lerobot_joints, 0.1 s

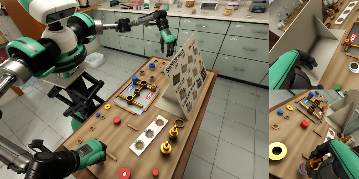R joints 95 76 -88 72 126 -79 -81, 502 -446 94, 0 0 -100, 31 95 0, 17, tips 14 30 125, 24 63 126, 6 61 125, -10 40 61, -21 40 55. L joints 84 46 -55 78 86 -75 -19, 634 220 186, 0 0 -100, -71 71 0, 47, tips 15 -16 125, 24 -78 125, 6 -78 125, -10 -40 66, -21 -39 60. Torso joints 204. Base. Camera 738 -545 604, -30 66 -69, 94 34 -8
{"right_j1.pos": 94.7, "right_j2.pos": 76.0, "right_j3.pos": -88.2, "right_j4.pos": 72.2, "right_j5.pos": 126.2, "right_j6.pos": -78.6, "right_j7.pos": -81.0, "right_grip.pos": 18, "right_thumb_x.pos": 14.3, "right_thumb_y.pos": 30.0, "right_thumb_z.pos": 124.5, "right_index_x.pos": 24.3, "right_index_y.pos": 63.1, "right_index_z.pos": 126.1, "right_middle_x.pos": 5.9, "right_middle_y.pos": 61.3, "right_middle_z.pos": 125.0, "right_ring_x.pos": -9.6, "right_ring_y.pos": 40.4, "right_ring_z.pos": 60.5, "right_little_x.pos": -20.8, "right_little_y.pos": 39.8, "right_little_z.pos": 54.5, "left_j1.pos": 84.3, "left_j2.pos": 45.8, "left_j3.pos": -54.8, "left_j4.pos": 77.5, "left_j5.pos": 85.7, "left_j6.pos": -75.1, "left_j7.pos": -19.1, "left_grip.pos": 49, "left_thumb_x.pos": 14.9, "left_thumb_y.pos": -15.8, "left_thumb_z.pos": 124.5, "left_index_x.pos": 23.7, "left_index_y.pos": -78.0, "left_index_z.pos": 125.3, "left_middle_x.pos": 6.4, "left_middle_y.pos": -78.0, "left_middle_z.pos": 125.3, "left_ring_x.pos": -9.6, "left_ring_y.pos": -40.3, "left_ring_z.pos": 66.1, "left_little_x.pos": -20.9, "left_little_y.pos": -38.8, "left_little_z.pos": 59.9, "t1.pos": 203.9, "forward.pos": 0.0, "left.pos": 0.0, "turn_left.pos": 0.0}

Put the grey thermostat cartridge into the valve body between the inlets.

{"right_j1.pos": 96.4, "right_j2.pos": 76.8, "right_j3.pos": -86.4, "right_j4.pos": 81.3, "right_j5.pos": 123.4, "right_j6.pos": -75.7, "right_j7.pos": -69.5, "right_grip.pos": 2, "right_thumb_x.pos": 18.3, "right_thumb_y.pos": 55.0, "right_thumb_z.pos": 115.5, "right_index_x.pos": 21.3, "right_index_y.pos": 48.1, "right_index_z.pos": 121.1, "right_middle_x.pos": 5.9, "right_middle_y.pos": 52.3, "right_middle_z.pos": 121.0, "right_ring_x.pos": -9.6, "right_ring_y.pos": 40.4, "right_ring_z.pos": 58.2, "right_little_x.pos": -20.8, "right_little_y.pos": 39.8, "right_little_z.pos": 52.9, "left_j1.pos": 84.3, "left_j2.pos": 45.8, "left_j3.pos": -54.8, "left_j4.pos": 77.4, "left_j5.pos": 85.7, "left_j6.pos": -75.1, "left_j7.pos": -19.2, "left_grip.pos": 49, "left_thumb_x.pos": 14.9, "left_thumb_y.pos": -15.5, "left_thumb_z.pos": 124.4, "left_index_x.pos": 23.4, "left_index_y.pos": -78.4, "left_index_z.pos": 125.2, "left_middle_x.pos": 6.4, "left_middle_y.pos": -78.4, "left_middle_z.pos": 125.2, "left_ring_x.pos": -9.7, "left_ring_y.pos": -40.3, "left_ring_z.pos": 65.9, "left_little_x.pos": -21.1, "left_little_y.pos": -38.9, "left_little_z.pos": 59.4, "t1.pos": 203.9, "forward.pos": 0.1, "left.pos": 0.1, "turn_left.pos": 0.0}
